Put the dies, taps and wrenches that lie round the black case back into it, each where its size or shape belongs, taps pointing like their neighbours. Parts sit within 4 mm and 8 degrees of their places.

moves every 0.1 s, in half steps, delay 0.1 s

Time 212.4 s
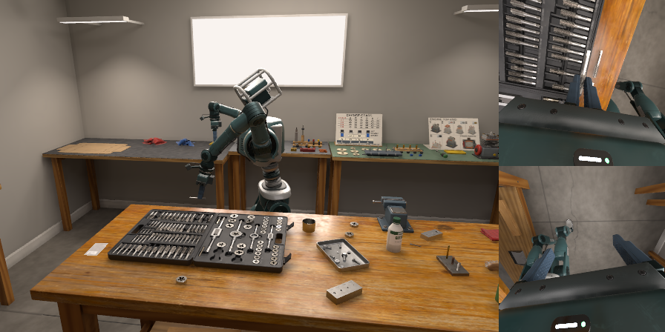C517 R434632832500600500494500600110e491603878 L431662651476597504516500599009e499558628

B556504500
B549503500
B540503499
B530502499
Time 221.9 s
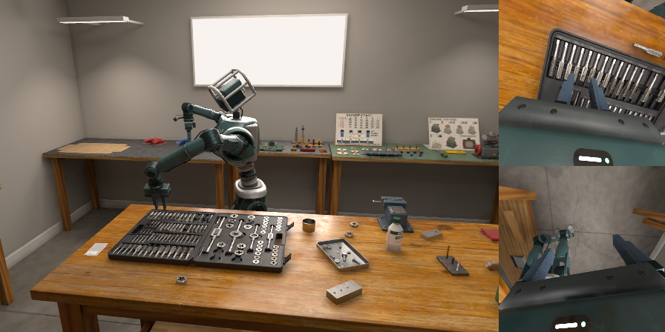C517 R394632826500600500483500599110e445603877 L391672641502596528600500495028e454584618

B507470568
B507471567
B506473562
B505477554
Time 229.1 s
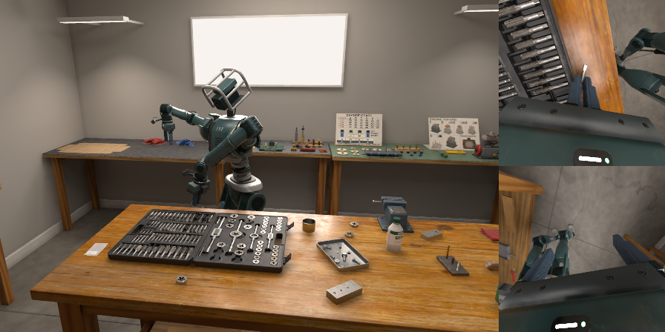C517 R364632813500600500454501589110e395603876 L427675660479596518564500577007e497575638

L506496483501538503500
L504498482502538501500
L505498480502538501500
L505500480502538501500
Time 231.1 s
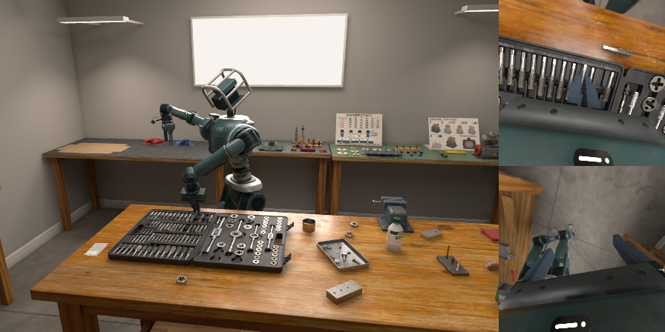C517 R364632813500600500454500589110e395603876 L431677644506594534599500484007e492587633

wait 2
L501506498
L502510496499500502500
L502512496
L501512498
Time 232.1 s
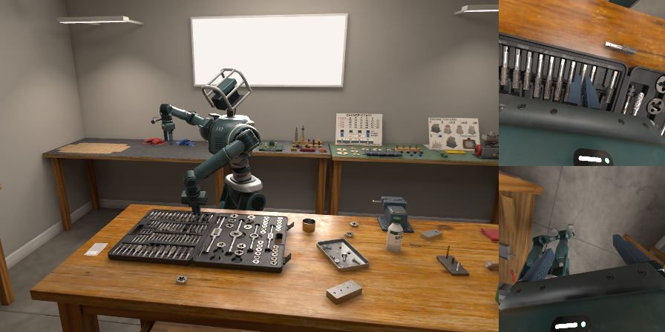C517 R364632813500600500454500589110e395603876 L431681643505594534599501484007e491588633

hold
L500500500500500500510
L500500500500500500509
hold
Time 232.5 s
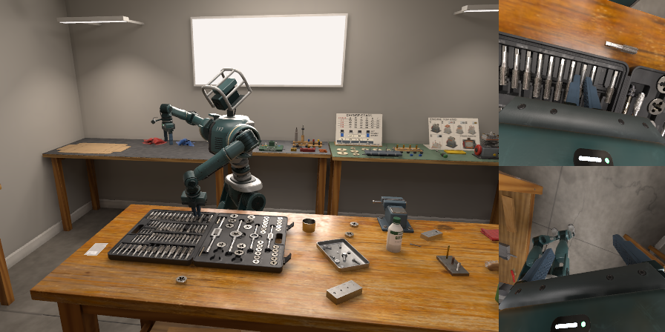C517 R364632813500600500454500589110e395603876 L431682643505594534599501484014e491588633

hold
L499500497
L498498495
L497496492500500500484
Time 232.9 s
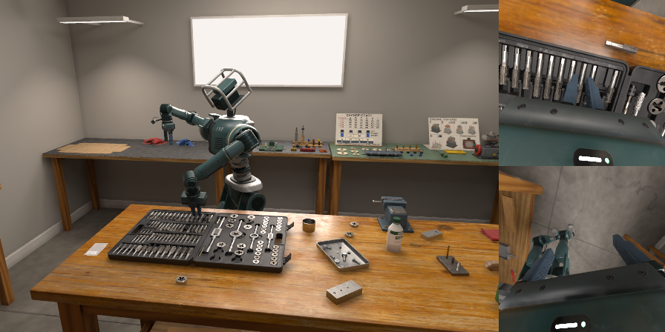C517 R364632813500600500454500589110e395603876 L431681643505594534599501484016e491588633

L498496490
L500498491
L500502496
L500506500
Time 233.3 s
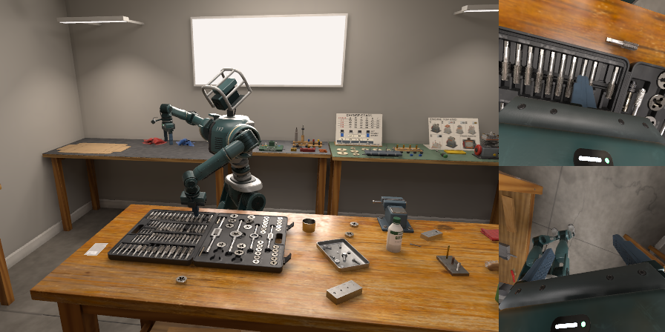C517 R364632813500600500454500589110e395603876 L431681641505594534599501484000e491588633

L500508500
L500510500
L500510500
L500508500
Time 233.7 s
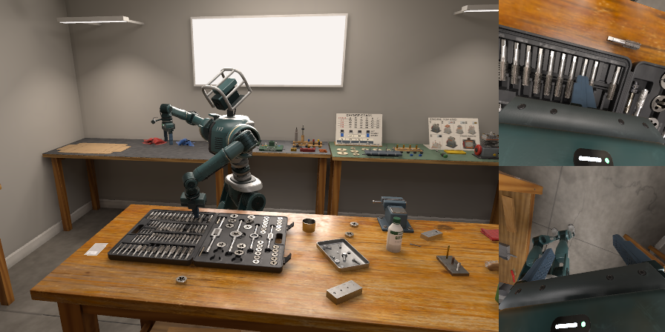C517 R364632813500600500454500589110e395603876 L431682641505594534599501484000e490589633

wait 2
L500500500
L502492501
L502482501
L503476504498498499500
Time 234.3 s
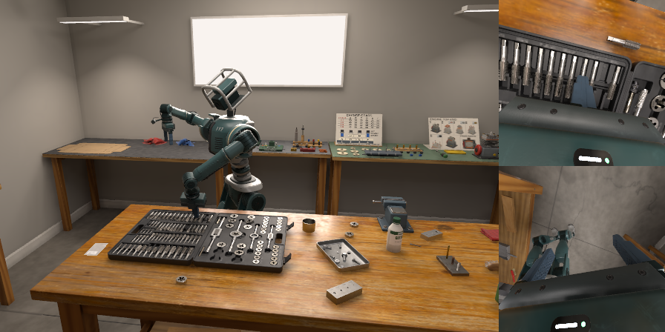C517 R364633813500600500454500589110e395603876 L431682641505594534599501484000e490589633

L507480508498490499500
L511486510496480500528
L512490512494472499500
L514492513494466499500
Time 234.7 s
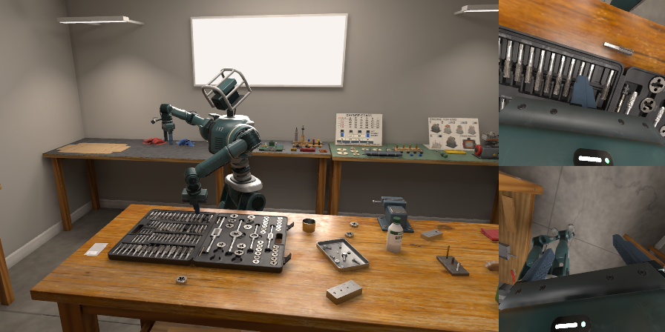C517 R364632813500600500454500589110e395603876 L432678642502595532600500492000e495587634

L514494513494464499500
L514496513492462498500
L514498516492462498500
L514498516492462498500
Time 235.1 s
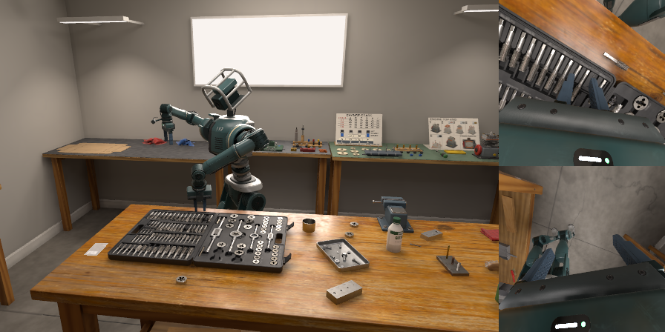C517 R364632813500600500454500589110e395603876 L435676645495596526598500519028e504588635

L515500514493464496500
L514500513493464496500
L514500513493462496500
L514498516494462495500
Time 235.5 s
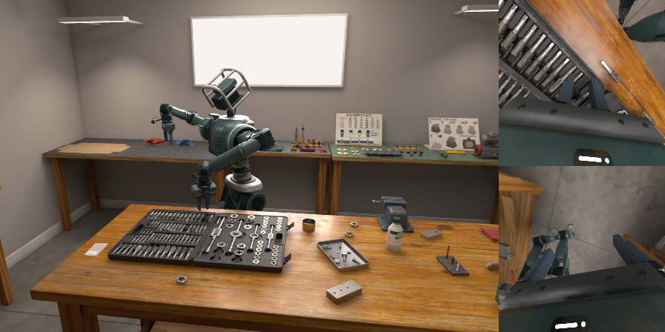C517 R364632813500600500454500589110e395603876 L438676649490598519589500545028e510588636

L515500514494462495500e503478508
L515500514494462495500e498478508
L515500514495462493500e495480506
L514500516495464493500
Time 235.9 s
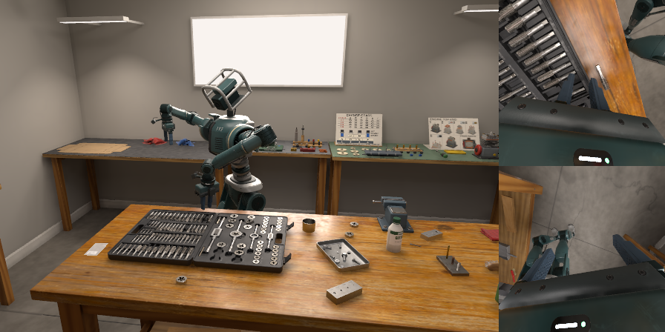C517 R364632813500600500454500589110e395603876 L441676652490599511573500568028e511583638

L513502515495464493500
L514502513495462493500
L514502513496462494500
L514502513496464494500
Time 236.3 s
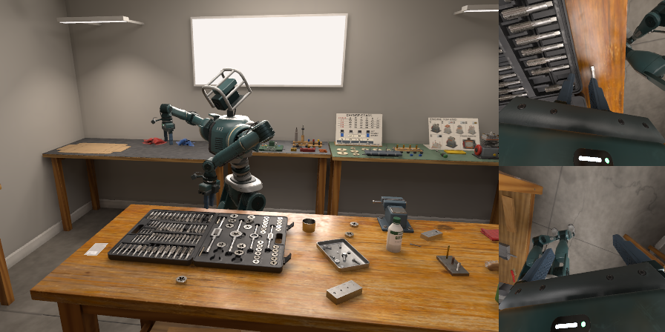C517 R364632813500600500454500589110e395603876 L444676655493600504548500588028e509578639

L514502513497466492500
L512502512499470493500
L511504510498474495500
L507504508497478496500
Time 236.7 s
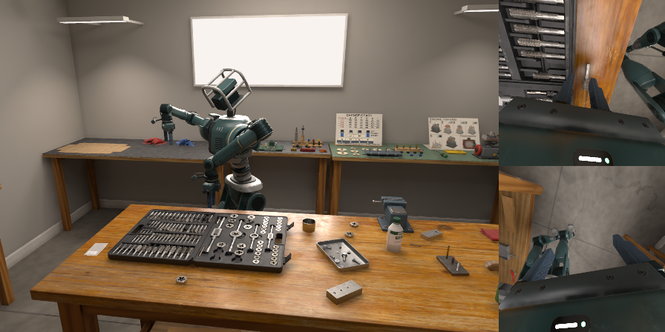C517 R364632813500600500454500589110e395603876 L447676658497600501528500596028e507577639

L507506508499482497500
L507508508500486496500
L506512505
L503512504
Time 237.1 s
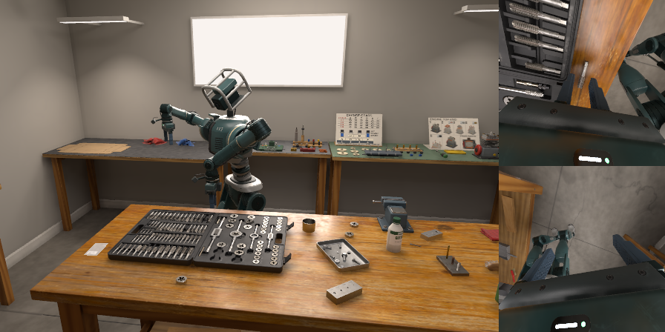C517 R364632813500600500454500589110e395603876 L449678660500600500514500599028e505577639

L501508503
hold
hold
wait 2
L510502498499500502500
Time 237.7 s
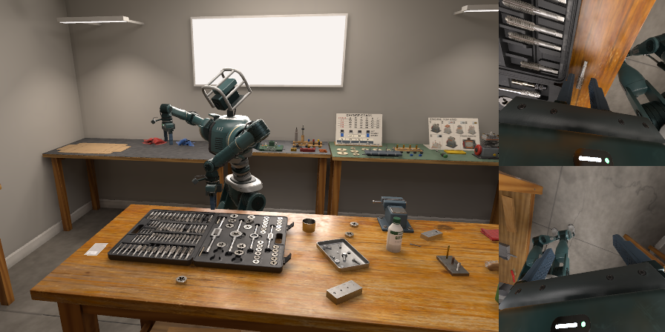C517 R364632813500600500454500589110e395603876 L449679660500600500513500599028e504578638

L521506497501502503500
L525506499501502503500
L523506498499502502500
L513510500
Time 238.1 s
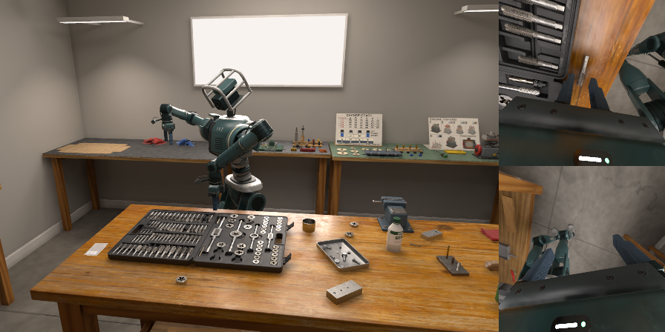C517 R364632813500600500454500589110e395603876 L453680660499600500514500599028e508578639

L504516500
L501518498
L501518498
L500518500
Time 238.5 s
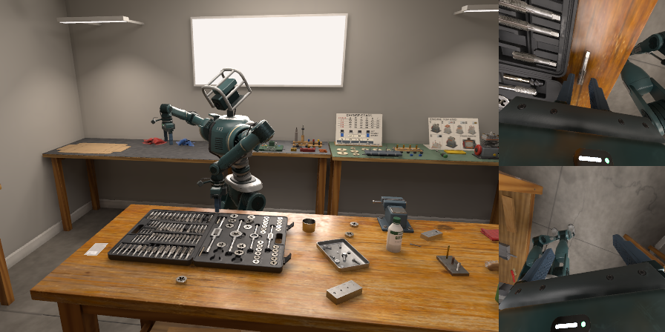C517 R364632813500600500454500589110e395603876 L454683660498600500515500599028e509580639

L500518500
L500518500
L500516500
L500510500
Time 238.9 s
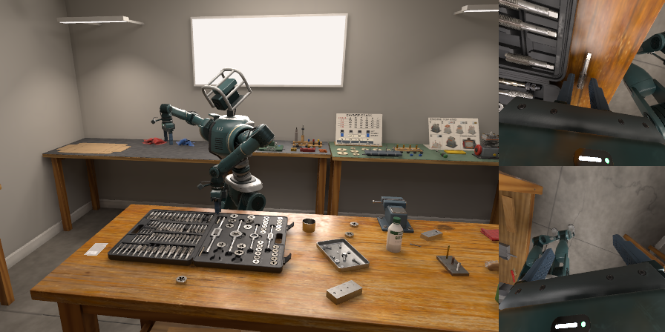C517 R364632813500600500454500589110e395603876 L454687660499600500515500599028e508584637

hold
hold
L500498500500500500472
hold
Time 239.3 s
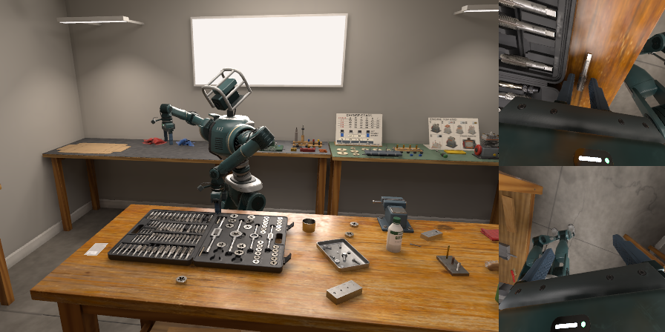C517 R364632813500600500454500589110e395603876 L454688660499600500515500599028e509586636

L500500500
hold
hold
hold
L500490500
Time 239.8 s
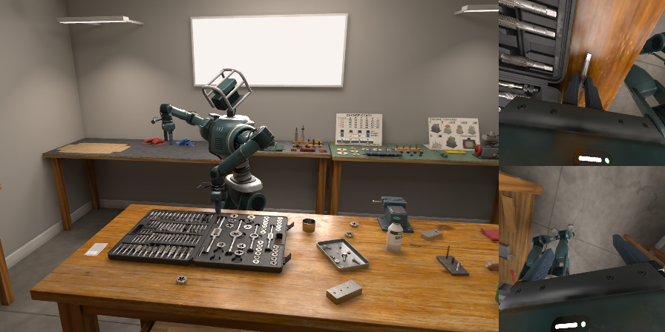C517 R364632813500600500454500589110e395603876 L454688660499600500515501599012e509586637

L500476500
L499462497502506501500
L495456496502514501500
L495464493500524500500
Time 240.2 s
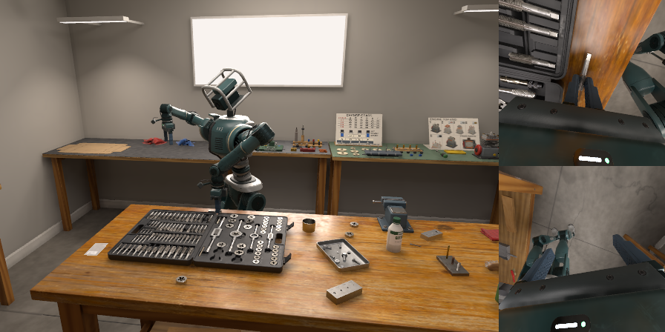C517 R364632813500600500454500589110e395603876 L454684660498600500516500599012e509580639

L494476490500532500500
L491482487500536500500e496480507
L490484484500538500500
L490488484500538500500
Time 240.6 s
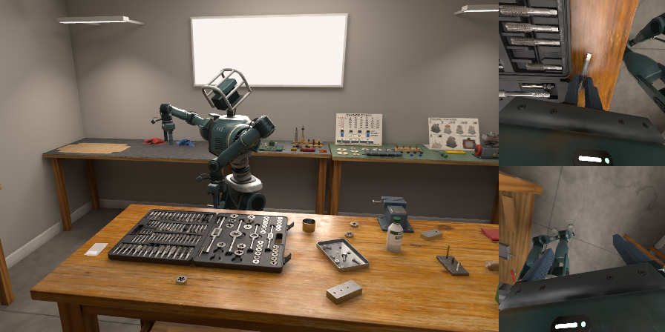C517 R364632813500600500454500589110e395603876 L453677658498600501538500593012e509574641

L490490484500538500500
L489492481500538500500
L487494480500538500500
L487496480500538500500
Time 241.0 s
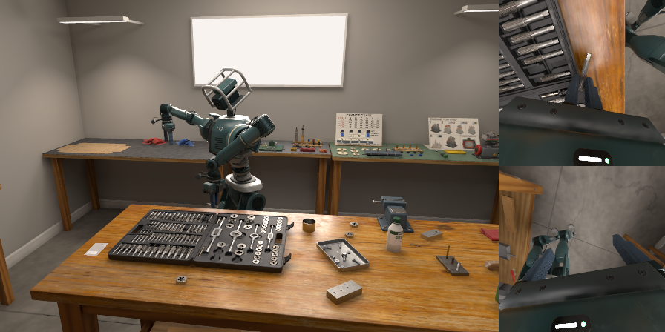C517 R364632813500600500454500589110e395603876 L451675654499600501563500578012e510574642

L487498480502538501500
L487498480502538501500e497508496
L487500480500538500500
L487500480500538500500
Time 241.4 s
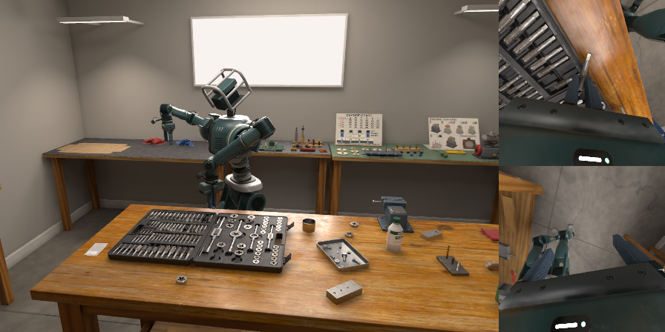C517 R364632813500600500454500589110e395603876 L448675649499600503582500557012e509576640

L487500480500536500500
L487500480499536502500
L489500481500538500500
L489500481500538500500
